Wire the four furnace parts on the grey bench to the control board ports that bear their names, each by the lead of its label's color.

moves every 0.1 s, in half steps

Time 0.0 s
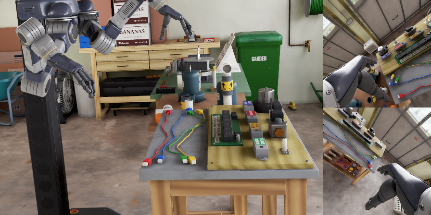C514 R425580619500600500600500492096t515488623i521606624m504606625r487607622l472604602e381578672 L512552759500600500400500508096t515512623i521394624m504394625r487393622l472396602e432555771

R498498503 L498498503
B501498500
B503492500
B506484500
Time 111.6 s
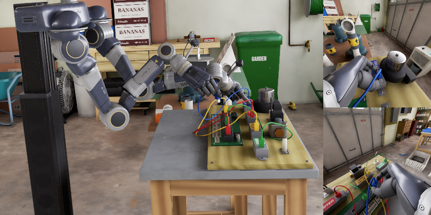C514 R545597669558579520537496407007t515531624i516561626m506545563r490543556l478542551e450611663 L585624742562578497491504400006t516468624i516440625m507455562r490457556l478458551e475602728

L496494499499500502500
Lt503468487i506532485
Lt502476492i505525490m500499499r500499499
Lm500499500r500499500
Lt502475491i505526489
L497498501t501482494i503519493m499500502r500501502l500501501
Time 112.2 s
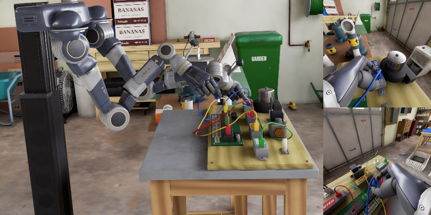C514 R545597669558579520537496407007t515531624i516561626m506545563r490543556l478542551e450611663 L585623742562579497491503400006t516468625i515440626m507455562r490457556l478458551e475601728

L497500501t500496498i501503498m499502506r500502506l501502505
Lt500506500i500493500m499501507r501504507l501504506
Lt499507500i499491500m500501509r500502508l501502507
L494498501t499508500i499491500
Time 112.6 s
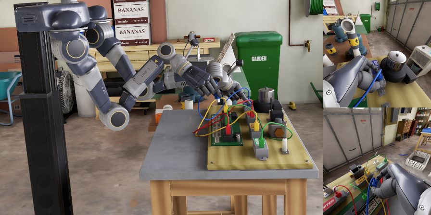C514 R544597669558579520537496407007t515531624i516561626m506545563r490543556l478542551e450611663 L585624742562579497491503400015t515474624i515432626m506456571r490460564l479461558e475601728

L490494500t499504500i499496500m500500505
L486484500t500501500m500500502
L480474501i500501500r500500501
L478460504500504500500
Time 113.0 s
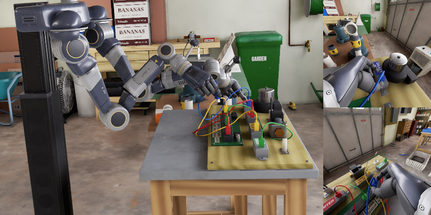C514 R545597669558579520537496407007t515531624i516561626m506545563r490543556l478542551e450611663 L582620742562578497491503400018t515476624i515430626m506456574r490460566l478461559e473603728

L477448506500508500500
L470436511500512500500
L465434515499514502500
L456438521499516502500
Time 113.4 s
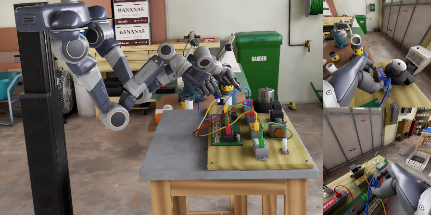C514 R544597669558579520537496407007t515531624i516561626m506545563r490543556l478542551e450611663 L576606745561579491481503402018t515476624i515430626m506456574r490460566l478461559e470605729

R497500501 L449444525499516502500
R497500508500502500500 L440456531500518500500
R497500515500504500500 L435466535500518500500
R496500531501508498500 L431476537499516502500
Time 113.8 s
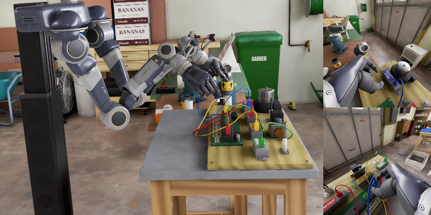C514 R544597671559579519535496406007t515531624i516561626m506545563r490543556l478542551e450611664 L562597751559579482469502405018t515476624i515430626m506456574r490460566l478461559e465609732

R497504547503512499500 L431482537499516502500
R498508559502516501500 L428490538499518502500
R499514569502520501500t503509498 L428496538500518500500
R500522570504520501500 L428498538500518500500
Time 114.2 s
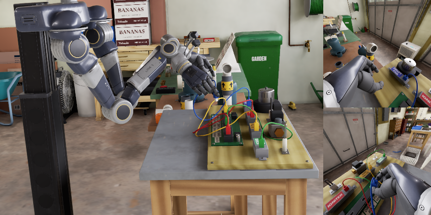C514 R544600685561579513523498403007t516531624i516561625m506545563r490543556l478542551e452607670 L547596759556579474456502410018t515476624i515430626m506456574r490460566l478461559e456614737

R504530566504520501500 L427500540499516502500
R505540559503520499500 L427504540499516502500
R508546552502518501500t500509498 L429506536499516502500
R509548540503514502500 L434504532499514502500
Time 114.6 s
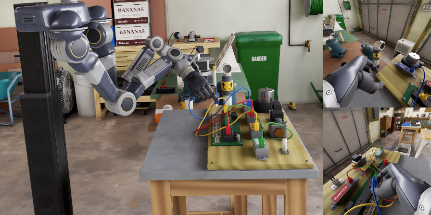C514 R546609697561579505509500400007t516531625i516561625m506545563r490543556l478542551e455602678 L531597767551579467446500416018t515476624i515430626m506456574r490460566l478461559e446618743

R507544529503512499500t500511497i501490497 L443502526500512500500
R505534518t501509498i501492498 L459502518500508500500
R503520509502502501500 L473500511502504501500
R501510503t500509497i501491497 L485500504502502501500
